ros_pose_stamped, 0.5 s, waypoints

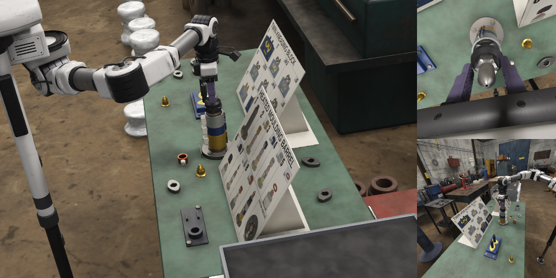R 680 -100 206, 0 0 -100, -35 -94 0, 41. Base. Camera 128 -1751 1166, 25 80 -54, 93 -36 -10
pose: {position: {x: 0.6800, y: -0.0997, z: 0.2062}, orientation: {x: 0.984, y: -0.176, z: 0.002, w: 0.000}}
gripper: {position: 0.0415}
base: {forward: 0.0000, left: 0.0000, turn_left: 0.000}

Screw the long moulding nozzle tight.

pose: {position: {x: 0.6797, y: -0.1001, z: 0.2059}, orientation: {x: 0.938, y: 0.346, z: 0.001, w: 0.000}}
base: {forward: 0.0002, left: -0.0004, turn_left: 0.000}
